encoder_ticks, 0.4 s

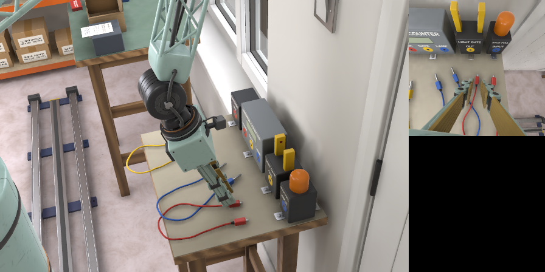R joints 73 62 140 12 -40 14, 146 -558 852, -4 -34 -94, -99 13 0, 24. Torso joints 327. Camera -681 -359 1758, 75 -15 -65, -25 -97 -7
2884,2749,3640,2189,1587,2202,24,327

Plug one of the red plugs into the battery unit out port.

2888,2772,3621,2185,1581,2197,24,327
